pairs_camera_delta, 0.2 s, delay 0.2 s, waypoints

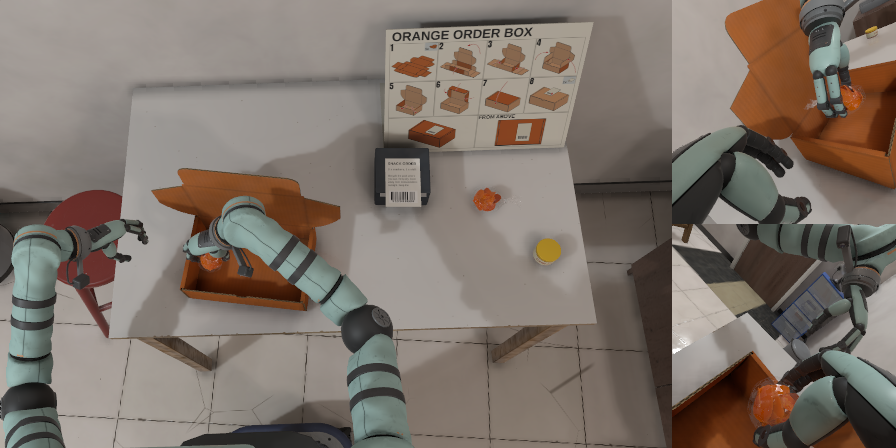R -253 67 1263, 3 35 94, -100 -2 4, 41, tips 13 12 105, 17 66 105, 4 65 105. L -405 49 1255, 28 42 86, -59 78 -19, 33, tips 13 -17 104, 18 -62 106, 4 -62 105. Base. Camera 1326, -3 -34 -94

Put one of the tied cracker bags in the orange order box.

R: position x=+1 y=+0 z=+0 rotation rx=+0.2 ry=-0.2 rz=+0.3 grip=-2 thumb thumb_x=+0 thumb_y=+1 thumb_z=+0 index index_x=+0 index_y=+0 index_z=+0 middle middle_x=+0 middle_y=+0 middle_z=+0 | L: position x=+2 y=+0 z=-1 rotation rx=-0.1 ry=+0.0 rz=+0.5 grip=+1 thumb thumb_x=+0 thumb_y=+0 thumb_z=+0 index index_x=+0 index_y=+0 index_z=+0 middle middle_x=+0 middle_y=+0 middle_z=+1 | base forward=+0 left=+1 turn_left=+0.0
